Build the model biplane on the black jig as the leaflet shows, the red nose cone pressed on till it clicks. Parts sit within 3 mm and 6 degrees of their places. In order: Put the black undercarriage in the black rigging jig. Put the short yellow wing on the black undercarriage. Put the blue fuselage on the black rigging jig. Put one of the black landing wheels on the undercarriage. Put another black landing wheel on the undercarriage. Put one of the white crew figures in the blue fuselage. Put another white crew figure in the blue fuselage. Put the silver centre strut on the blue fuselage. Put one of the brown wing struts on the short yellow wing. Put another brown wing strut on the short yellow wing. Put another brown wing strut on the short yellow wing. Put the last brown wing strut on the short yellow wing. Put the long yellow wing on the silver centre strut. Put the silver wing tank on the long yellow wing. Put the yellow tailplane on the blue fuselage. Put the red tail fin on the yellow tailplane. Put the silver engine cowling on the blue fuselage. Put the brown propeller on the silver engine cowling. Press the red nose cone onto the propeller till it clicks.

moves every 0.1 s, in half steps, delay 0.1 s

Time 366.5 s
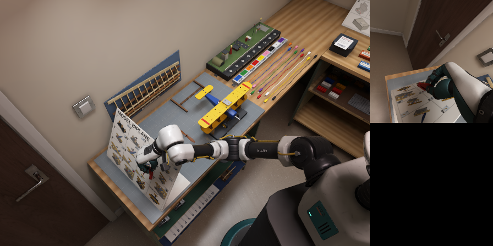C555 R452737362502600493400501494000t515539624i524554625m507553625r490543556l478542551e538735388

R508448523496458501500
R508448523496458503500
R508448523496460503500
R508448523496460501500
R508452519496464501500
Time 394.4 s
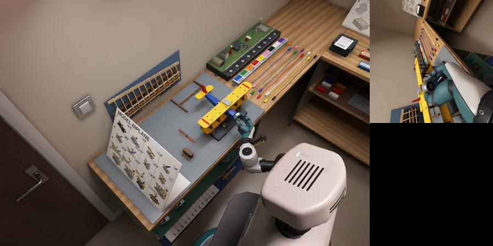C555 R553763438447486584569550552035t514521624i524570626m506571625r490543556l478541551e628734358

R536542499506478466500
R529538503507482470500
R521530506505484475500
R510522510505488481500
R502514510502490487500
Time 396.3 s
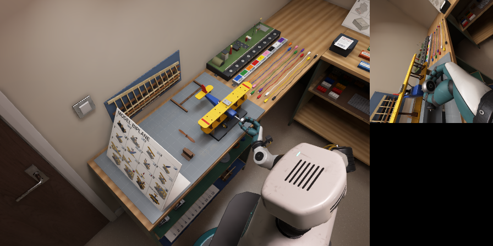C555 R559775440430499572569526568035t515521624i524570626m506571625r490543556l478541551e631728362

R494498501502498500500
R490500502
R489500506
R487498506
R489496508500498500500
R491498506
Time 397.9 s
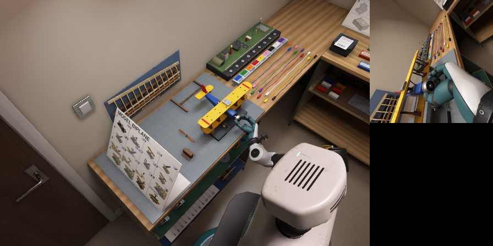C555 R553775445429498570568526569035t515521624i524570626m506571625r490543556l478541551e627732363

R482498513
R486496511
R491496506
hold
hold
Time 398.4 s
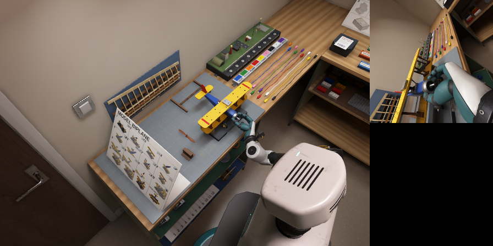C555 R551775448429498570568526569036t515520625i524571626m506572625r490543556l478541551e625734364

Rt501510498i499495499m500496499
Rt500503500i500498500m500499500
Rt500499500i500501500m500501500
Rt500497500i500503500m500503500
Rt500496500i500505500m500505500
Rm500504500
Rt500498500i500504500m500502500r500500501l500500501
Rr500499502
Rt500501500i500501500r500498506l501498505
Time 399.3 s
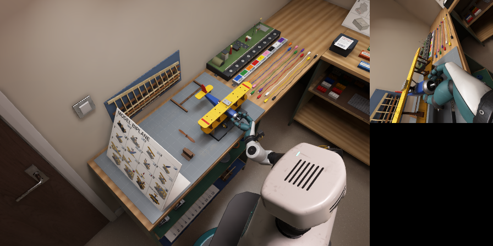C555 R551775448429498570568526569045t515516625i524576626m506576625r490543557l478541552e625734364

R501498496r500499504l500499503
R504498491l501497504
R513498483r500500502l501498503
R520498476l501499503
R522498476r500500502
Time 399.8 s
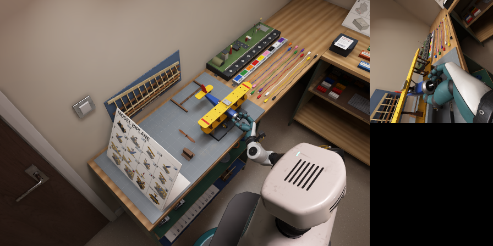C555 R553775446429498570568526569045t515517625i524577626m506576625r490541562l479538557e627732363

R517496481r500500502
R508496488r500500502l500501501
Rr500500502
Rl500500501
Rr500499501
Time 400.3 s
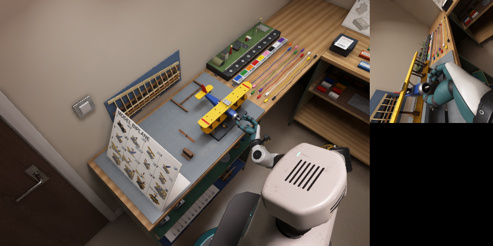C555 R556775442429498570568526569045t515517625i524577626m506576625r490541565l478539559e629729363

hold
Rt500499500i499501500
Rt500493501i498508501m499491497
Rt500483501i495519501m499475479
Rt500475499i495522499m500468459
Rt500477497i494520496m500479460
Ri495511496m501491474
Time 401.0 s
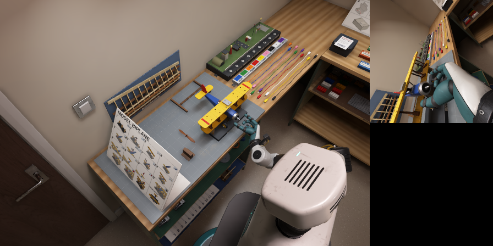C555 R556775442429498570568526569063t515494624i518600626m505545588r490540566l478539560e629730363

Ri497506498m501500488
Rm501499493
hold
hold
Rm500500499
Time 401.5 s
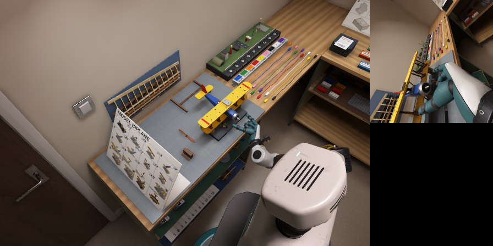C555 R556775442429498570568526569072t515488623i515606624m507543574r490540566l478539560e629730363

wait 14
R495490497503504504500t500513502i499488502
R491480494506508509500t501517500i500482499
R485464486508512519500t500517497i500484497
R481454483509514527500t500512490i500488488
R480448481512516532500t501512484i501488484
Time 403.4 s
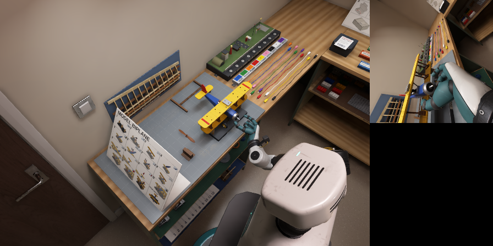C555 R555769441435487575569531565043t515507620i515586620m507543574r490540566l478539560e628733360

R480448481512518534500t501510486i501489487
R480450481511516537500t501513491i501490493
R480454481509514537500t501511497i501491499
R481458483509512539500t501505499i501495500
R481460485507512539500t500501500i501495500
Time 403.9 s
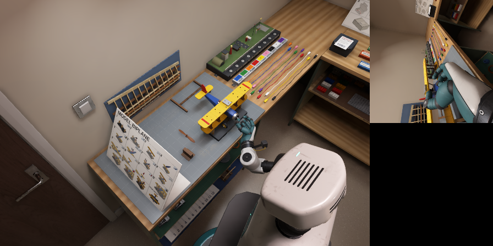C555 R551757436453463580565547560018t517523607i517570608m507543574r490540566l478539560e622741354

R481464487507510539500
R481466487507510539500t499500500
R481468487509508539500t501503500i500499500
R482468489509508539500t501504500
R482470491509506539500t500501500i500498500
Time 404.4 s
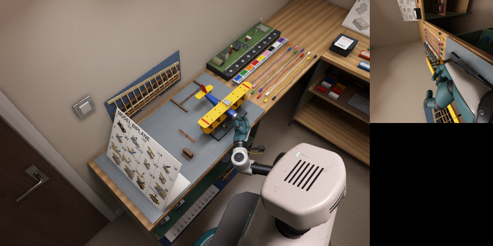C555 R549749433475446580551563558015t517525607i518567608m507543574r490540566l478539560e614749351

R480470491507506539500t500502499i500496499m500500498r500500499l501501499
R480472491507504539500t500500499i500499500m499500500r500501500l501500500
R480474493507504539500t500502500i500501500m500500501r500500501
R481476495509504539500m500500501r500500501l500500501
R479476496510504541500
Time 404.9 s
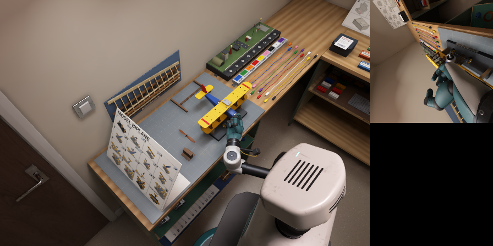C555 R546742432499437577530574561013t517527606i518566607m506543574r490540566l479539560e605755349

R477476496510504541500
R477478498510502541500
R478478500510502541500
R478478500509502539500
R476478500509502539500
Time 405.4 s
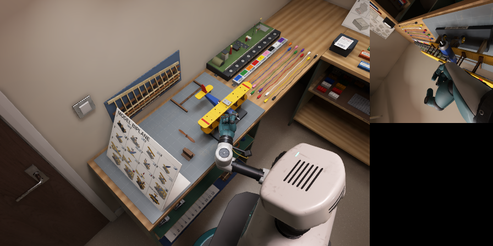C555 R542737431524435572505575566012t517528606i518566608m506543574r490540566l479539560e594759348

R474480503509500539500
R472482505509500539500
R473482507510500541500
R473482507510500541500
R471482507510498541500
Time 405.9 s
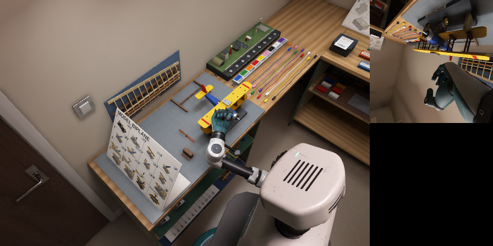C555 R537733433546442567480567572012t517528606i518566608m506543574r490540566l479539560e582762349

R471482509509498539500
R472482511509498539500
R470482514510498541500
R468484514510498541500
R468484514509498539500
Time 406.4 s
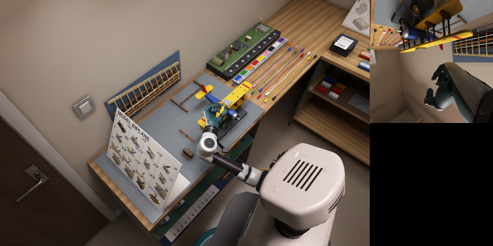C555 R530730436563456564458550576012t517528606i518566608m506543574r490540566l479539560e571762352

R468484516507498539500
R469484518507498539500
R467484520508500541500
R467486520508500541500
R468486522508498541500
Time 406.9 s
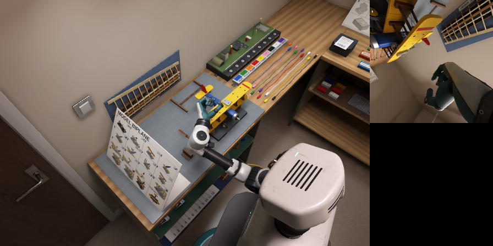C555 R523728441574476562444528578012t517528606i518566608m506543574r490540566l479539560e560761356

R468486522508498541500
R469488522507498537500
R480492514505500526500
hold
hold
